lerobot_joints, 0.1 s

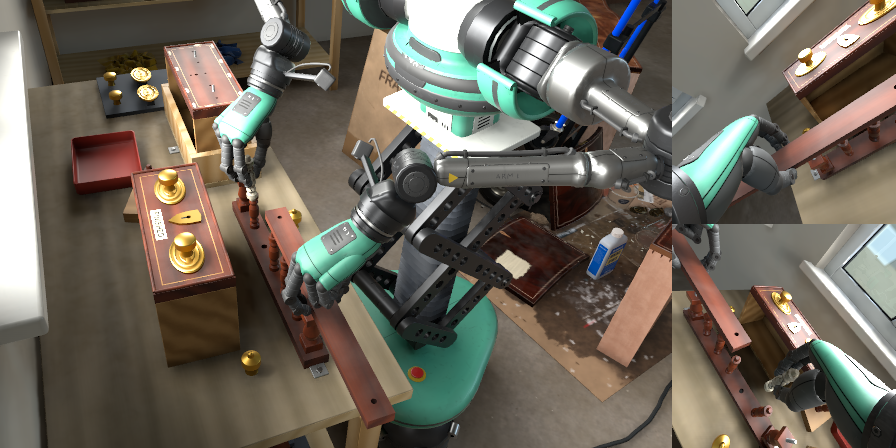R joints 121 27 -112 115 66 -59 83, 475 28 166, 0 4 -100, 96 27 1, 8, tips 15 35 124, 25 60 126, 6 57 125, -10 42 56, -22 41 51. L joints 127 78 -123 114 75 -50 31, 516 309 152, 1 0 -100, -98 19 -1, 29, tips 14 -24 124, 23 -68 125, 6 -68 125, -10 -43 56, -22 -42 51. Torso joints 236. Camera 838 775 773, -45 -61 -65, -83 55 6
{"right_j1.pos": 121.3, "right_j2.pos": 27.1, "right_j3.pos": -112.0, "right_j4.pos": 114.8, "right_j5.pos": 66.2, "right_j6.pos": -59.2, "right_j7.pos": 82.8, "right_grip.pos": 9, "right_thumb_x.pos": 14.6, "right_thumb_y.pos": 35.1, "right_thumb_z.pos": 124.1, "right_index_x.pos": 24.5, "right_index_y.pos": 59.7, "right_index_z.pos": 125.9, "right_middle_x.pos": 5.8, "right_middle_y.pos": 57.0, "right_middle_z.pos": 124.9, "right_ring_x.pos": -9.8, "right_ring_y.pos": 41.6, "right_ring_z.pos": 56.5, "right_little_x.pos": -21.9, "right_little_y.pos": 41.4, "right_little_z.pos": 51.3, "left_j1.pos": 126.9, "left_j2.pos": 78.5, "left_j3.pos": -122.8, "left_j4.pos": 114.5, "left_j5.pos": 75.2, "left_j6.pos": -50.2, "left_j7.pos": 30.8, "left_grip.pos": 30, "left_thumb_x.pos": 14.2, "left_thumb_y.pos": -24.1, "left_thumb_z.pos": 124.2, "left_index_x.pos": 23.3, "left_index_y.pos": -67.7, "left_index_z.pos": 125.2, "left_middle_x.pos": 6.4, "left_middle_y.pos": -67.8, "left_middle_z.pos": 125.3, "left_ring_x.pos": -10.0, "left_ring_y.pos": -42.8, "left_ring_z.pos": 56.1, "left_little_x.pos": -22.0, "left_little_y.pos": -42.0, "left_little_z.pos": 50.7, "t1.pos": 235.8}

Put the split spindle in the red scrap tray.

{"right_j1.pos": 122.2, "right_j2.pos": 38.2, "right_j3.pos": -111.3, "right_j4.pos": 116.0, "right_j5.pos": 71.1, "right_j6.pos": -54.7, "right_j7.pos": 70.8, "right_grip.pos": 0, "right_thumb_x.pos": 17.8, "right_thumb_y.pos": 51.3, "right_thumb_z.pos": 119.0, "right_index_x.pos": 22.1, "right_index_y.pos": 48.2, "right_index_z.pos": 122.1, "right_middle_x.pos": 5.8, "right_middle_y.pos": 51.2, "right_middle_z.pos": 122.6, "right_ring_x.pos": -9.8, "right_ring_y.pos": 43.4, "right_ring_z.pos": 55.6, "right_little_x.pos": -21.6, "right_little_y.pos": 41.6, "right_little_z.pos": 51.2, "left_j1.pos": 127.0, "left_j2.pos": 78.6, "left_j3.pos": -122.7, "left_j4.pos": 114.6, "left_j5.pos": 75.2, "left_j6.pos": -50.3, "left_j7.pos": 30.8, "left_grip.pos": 15, "left_thumb_x.pos": 17.2, "left_thumb_y.pos": -45.1, "left_thumb_z.pos": 118.2, "left_index_x.pos": 22.3, "left_index_y.pos": -58.5, "left_index_z.pos": 122.9, "left_middle_x.pos": 5.9, "left_middle_y.pos": -57.6, "left_middle_z.pos": 121.4, "left_ring_x.pos": -10.1, "left_ring_y.pos": -43.0, "left_ring_z.pos": 56.1, "left_little_x.pos": -21.6, "left_little_y.pos": -42.0, "left_little_z.pos": 50.5, "t1.pos": 235.8}
